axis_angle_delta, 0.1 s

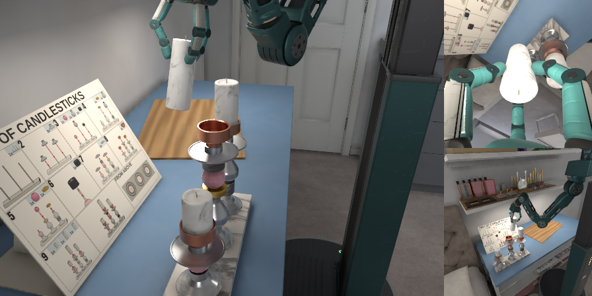R 353 369 1128, 11 19 -98, -98 -16 -14, 42, tips 0 -28 152, 26 15 152, -26 15 152. Base. Camera 112 1040 1285, 21 -87 -45, -97 -24 1

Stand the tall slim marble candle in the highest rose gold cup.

position: -2.1 3.0 2.6; rotation: -0.07 0.04 1.00 8.5; gripper: 2.7; thumb: 0.0 1.1 -0.4; index: -1.5 -0.8 -0.6; middle: 1.3 -0.8 -0.5
base: 0.0 0.0 0.0
